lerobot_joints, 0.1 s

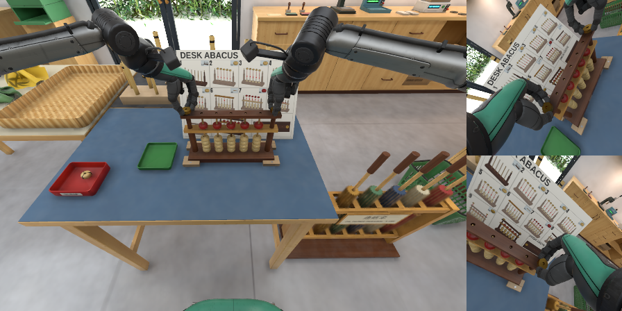R joints 106 41 -90 99 63 -75 62, 598 -113 191, -1 0 -100, 100 -1 -1, 17, tips 15 31 124, 23 61 125, 6 65 125, -9 40 59, -21 40 54. L joints 109 48 -95 95 86 -57 18, 596 134 191, -1 2 -100, -85 53 2, 18, tips 17 -30 124, 24 -63 125, 6 -62 125, -10 -40 58, -21 -41 52. Torso joints 207. Base. Camera 159 0 474, 68 0 -74, 0 -100 0
{"right_j1.pos": 105.6, "right_j2.pos": 41.0, "right_j3.pos": -89.8, "right_j4.pos": 98.8, "right_j5.pos": 63.4, "right_j6.pos": -74.7, "right_j7.pos": 62.3, "right_grip.pos": 18, "right_thumb_x.pos": 15.5, "right_thumb_y.pos": 30.6, "right_thumb_z.pos": 123.7, "right_index_x.pos": 23.3, "right_index_y.pos": 61.3, "right_index_z.pos": 125.1, "right_middle_x.pos": 6.1, "right_middle_y.pos": 64.6, "right_middle_z.pos": 125.1, "right_ring_x.pos": -9.4, "right_ring_y.pos": 40.2, "right_ring_z.pos": 59.1, "right_little_x.pos": -21.2, "right_little_y.pos": 39.8, "right_little_z.pos": 53.7, "left_j1.pos": 109.3, "left_j2.pos": 48.2, "left_j3.pos": -94.8, "left_j4.pos": 95.4, "left_j5.pos": 85.7, "left_j6.pos": -57.3, "left_j7.pos": 17.6, "left_grip.pos": 19, "left_thumb_x.pos": 16.5, "left_thumb_y.pos": -30.0, "left_thumb_z.pos": 123.9, "left_index_x.pos": 23.9, "left_index_y.pos": -63.3, "left_index_z.pos": 125.1, "left_middle_x.pos": 5.8, "left_middle_y.pos": -62.3, "left_middle_z.pos": 124.8, "left_ring_x.pos": -9.9, "left_ring_y.pos": -40.3, "left_ring_z.pos": 58.1, "left_little_x.pos": -21.3, "left_little_y.pos": -40.7, "left_little_z.pos": 52.4, "t1.pos": 207.0, "forward.pos": 0.0, "left.pos": 0.0, "turn_left.pos": 0.0}

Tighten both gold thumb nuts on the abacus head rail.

{"right_j1.pos": 106.1, "right_j2.pos": 32.3, "right_j3.pos": -90.4, "right_j4.pos": 93.7, "right_j5.pos": 59.2, "right_j6.pos": -91.9, "right_j7.pos": 88.3, "right_grip.pos": 3, "right_thumb_x.pos": 16.5, "right_thumb_y.pos": 44.5, "right_thumb_z.pos": 119.6, "right_index_x.pos": 22.4, "right_index_y.pos": 54.4, "right_index_z.pos": 122.4, "right_middle_x.pos": 5.7, "right_middle_y.pos": 56.1, "right_middle_z.pos": 122.0, "right_ring_x.pos": -9.5, "right_ring_y.pos": 40.8, "right_ring_z.pos": 57.9, "right_little_x.pos": -21.0, "right_little_y.pos": 40.2, "right_little_z.pos": 53.1, "left_j1.pos": 103.4, "left_j2.pos": 45.7, "left_j3.pos": -87.6, "left_j4.pos": 84.2, "left_j5.pos": 105.0, "left_j6.pos": -61.4, "left_j7.pos": -23.3, "left_grip.pos": 3, "left_thumb_x.pos": 15.0, "left_thumb_y.pos": -44.1, "left_thumb_z.pos": 119.8, "left_index_x.pos": 22.6, "left_index_y.pos": -56.4, "left_index_z.pos": 123.1, "left_middle_x.pos": 5.7, "left_middle_y.pos": -55.1, "left_middle_z.pos": 121.8, "left_ring_x.pos": -10.4, "left_ring_y.pos": -40.3, "left_ring_z.pos": 57.3, "left_little_x.pos": -21.0, "left_little_y.pos": -40.6, "left_little_z.pos": 52.3, "t1.pos": 206.9, "forward.pos": 0.0, "left.pos": 0.0, "turn_left.pos": 0.0}
